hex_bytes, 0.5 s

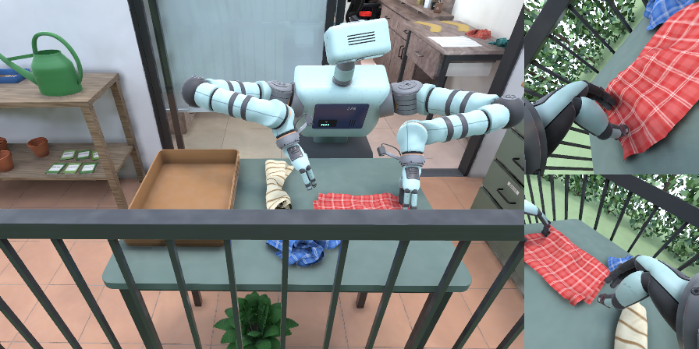R 122 566 738, 37 93 5, 13 0 -99, 22, tips 12 22 105, 18 57 105, 3 57 105. L 383 632 699, -2 99 -13, 12 13 98, 41, tips 13 -12 104, 18 -65 105, 3 -66 105. Base. Camera 1468, -1 59 81, 100 2 0

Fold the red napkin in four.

800800800800800800B998008008008008008008008008008057BA8087BE80C7F74727FF8557F98017BD8007FF7B0801800800800
